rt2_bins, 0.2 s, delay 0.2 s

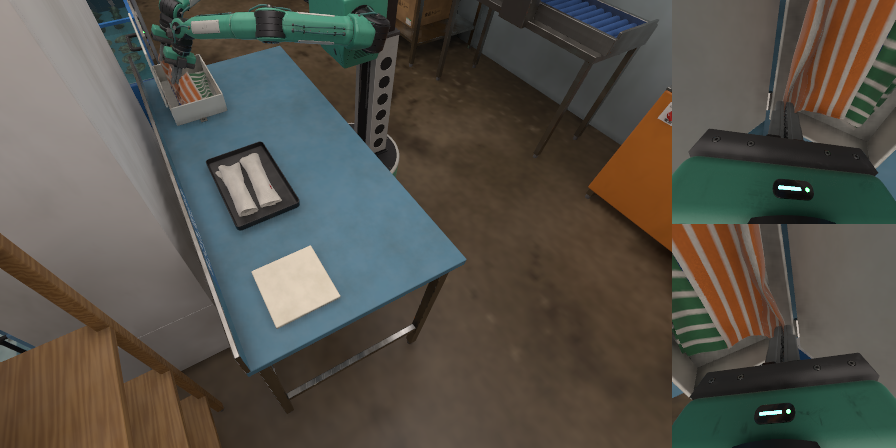R 805 -283 147, 50 0 -86, 86 0 50, 2. L 802 -76 148, 50 -1 -87, -87 0 -50, 2. Base. Camera 865 1416 967, -28 -53 -80, -88 48 -1

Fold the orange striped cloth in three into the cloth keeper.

0 137 127 118 128 125 128 255 137 128 117 127 124 128 242 128 128 128
